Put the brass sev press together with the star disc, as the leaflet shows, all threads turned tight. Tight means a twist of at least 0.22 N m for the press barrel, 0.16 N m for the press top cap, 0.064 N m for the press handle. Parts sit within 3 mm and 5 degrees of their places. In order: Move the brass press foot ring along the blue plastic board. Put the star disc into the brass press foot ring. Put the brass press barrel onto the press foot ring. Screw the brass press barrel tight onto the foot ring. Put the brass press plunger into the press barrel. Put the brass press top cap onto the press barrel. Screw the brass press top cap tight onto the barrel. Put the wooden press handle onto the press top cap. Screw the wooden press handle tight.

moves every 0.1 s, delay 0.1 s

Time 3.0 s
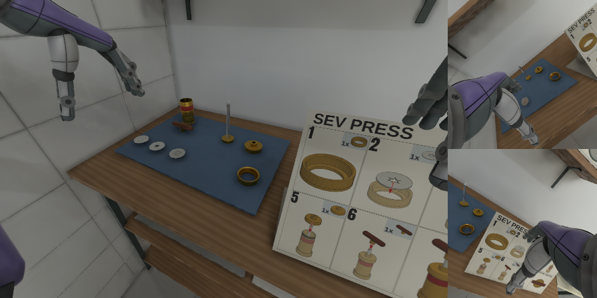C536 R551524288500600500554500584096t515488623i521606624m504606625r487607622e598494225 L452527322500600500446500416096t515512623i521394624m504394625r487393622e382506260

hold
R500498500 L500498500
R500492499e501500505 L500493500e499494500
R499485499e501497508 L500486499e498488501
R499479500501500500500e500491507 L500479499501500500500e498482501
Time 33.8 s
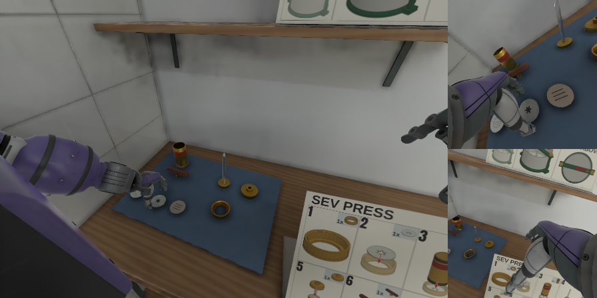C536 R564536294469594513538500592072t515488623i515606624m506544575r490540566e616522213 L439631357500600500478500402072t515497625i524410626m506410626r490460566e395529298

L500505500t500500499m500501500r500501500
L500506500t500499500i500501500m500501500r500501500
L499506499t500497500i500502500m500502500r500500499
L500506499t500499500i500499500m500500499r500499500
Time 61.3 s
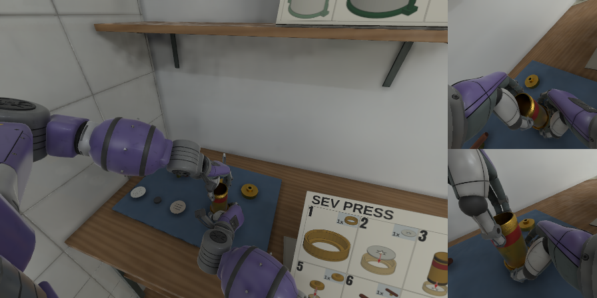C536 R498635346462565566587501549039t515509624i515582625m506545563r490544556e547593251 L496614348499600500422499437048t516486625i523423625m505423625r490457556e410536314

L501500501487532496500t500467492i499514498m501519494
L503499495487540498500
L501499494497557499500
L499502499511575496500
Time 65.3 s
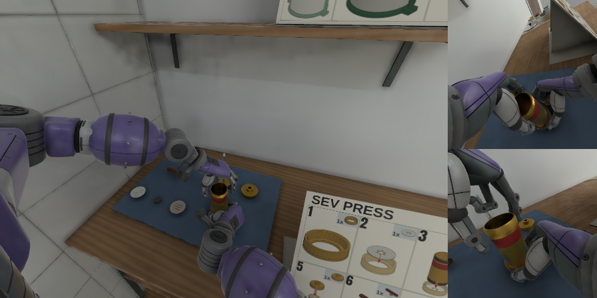C536 R498635346462565566587501549039t514509624i515582625m506545563r490544556e547593251 L496615349500600500408500460067t515494624i524413626m506413625r490460566e409540313

L500500501500464500500
L500500501500461499500t500499500
L501500501500455499500
L501499501500449500500e526511517
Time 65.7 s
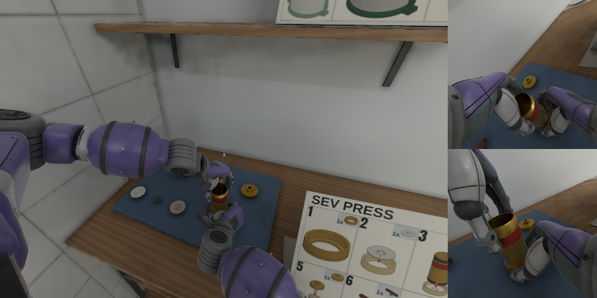C536 R498635346462565566587501549039t515509624i515582625m506545563r490544556e547593251 L496615349500600500442500418066t515494624i524413626m506413625r490460566e412543315

L501499501501446500500
L500500501501444500500
L500501501500444500500e547516519
L500501500499445501500
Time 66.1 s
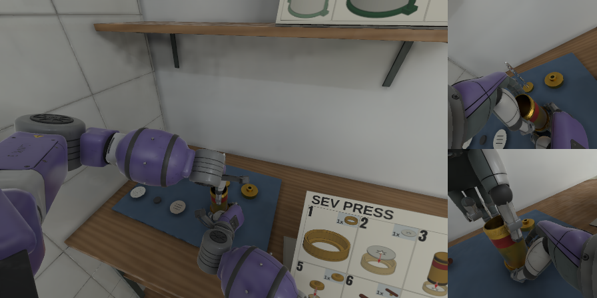C536 R498635346462565566587501549039t515509624i515582625m506545563r490544556e547593251 L496614349501600501517500401066t515494624i524413626m506413625r490460566e428549323

L500500500499444501500
L500501499499445501500e543508510
L500501499499452501500e537494509
L500500500499460501500e529487508
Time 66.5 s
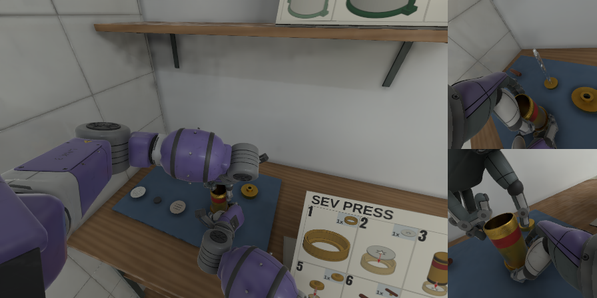C536 R498635346462565566587501549039t515509624i515582625m506545563r490544556e547593251 L496614349501600501582500442066t515494624i524413626m506413625r490460566e445552327

L500499500499477501500
Rt501526496 L500500500500491500500
L500500500
L500500500500500500500
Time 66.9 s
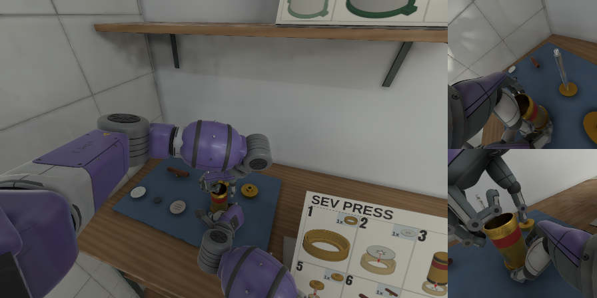C536 R498635346462565566587501549039t515509624i515582625m506545563r490544556e547593251 L496614349500600501595500468066t515494624i524413626m506413625r490460566e449551328

Lt500498500i500501500m500502500
L500500500500501500500t500492500i500507500m500508500e500495501
L500500499500503500500t500488500i500511500m500512500e500492502
L500500499500507500500t500489500i500511500m500512500e498490502
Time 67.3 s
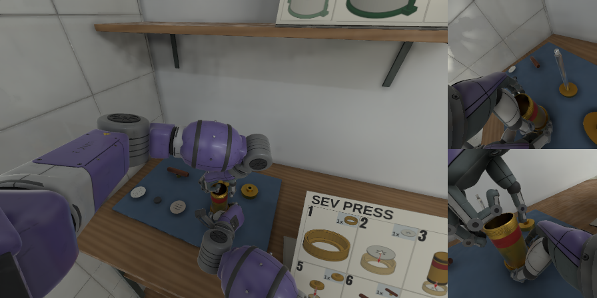C536 R498635346462565566587501549039t515509624i515582625m506545563r490544556e547593251 L496614349500600501594500467057t515489625i524417626m506418625r490460566e449549329

L500501499499512500500t500498500i500500499m500501500
L500500499500527500500t500486498i499503499m500506498r500499498
L500500499500543500500t501474494i499509498m499512496r500500497e475488498
L499500500500553500500t501470493i499513499m499515496r500500497
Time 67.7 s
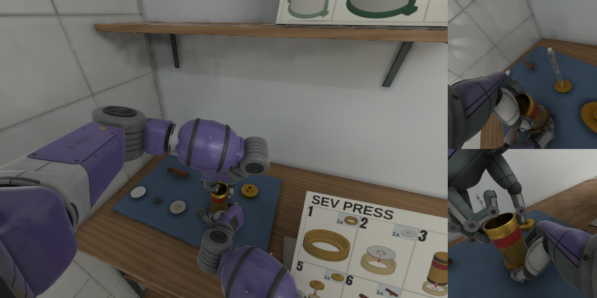C536 R498635346462565566587501549039t515509624i515582625m506545563r490544556e547593251 L496614349500600500585500448050t516486625i524421625m506420626r490460565e447547329

L499500500500555500500t500469492i499516498m500518495r500500497
L499500500500554500500t500469492r500500497
L499500501500556500500r500500497
L499500501500555500500r500500497
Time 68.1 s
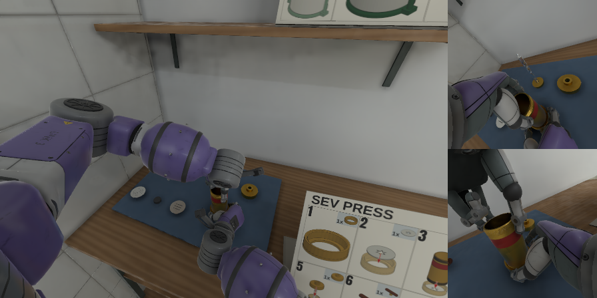C536 R498635346462565566587501549039t515509624i515582625m506545563r490544556e547593251 L496615348500600500515500401047t516484624i524422625m506421625r490460561e426541323

L499500500501555500500
L499500501501551499500r500499498e467489480
L499500501500548500500
L499500501500544500500
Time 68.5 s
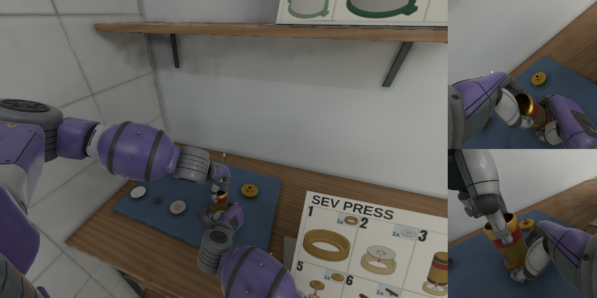C536 R498635346462565566587501549039t515509624i515582625m506545563r490544556e547593251 L496615348499600500442500419047t516484624i524422625m506421625r490459558e412537316

L499500501500536499500r500499499
L499500501500531499500
L500500502500528500500
L500500502500529500500i498515497r500499499
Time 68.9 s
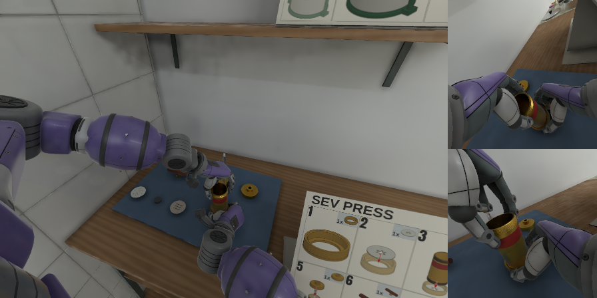C536 R498635346462565566587501549039t515509624i515582625m506545563r490544556e547593251 L496615348500600500409500458047t516484624i524422625m506421625r490458557e411535315

L500500502500530500500
L500500502500530500500e509509506
L500500502500532500500
L500501501500540500500
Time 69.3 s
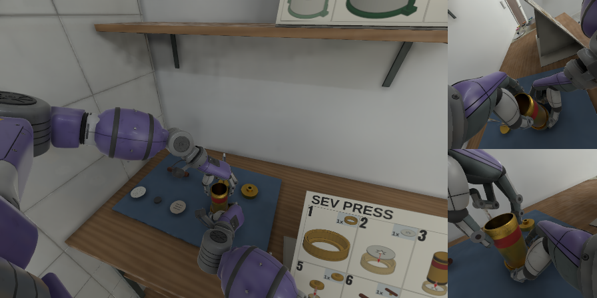C536 R498635346462565566587501549039t515509624i515582625m506545563r490544556e547593251 L496615348500600500400500499047t516484624i524423625m506421625r490457556e414538317

L500501501501548500500
Rt500525497i503476496 L500501501500554500500
L501500501500555501500
L501500501500556501500
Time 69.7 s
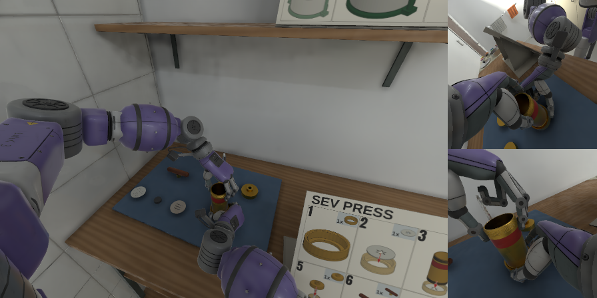C536 R498635346462565566587501549039t515509624i515582625m506545563r490544556e547593251 L496615349500600501417500555047t516484624i524422625m506421625r490457556e424541323

Rt500526496i502474495 L501500501500556501500t499468491
L501500500500556501500e549501512
L501500500500556501500e546495509
L501500500501555501500
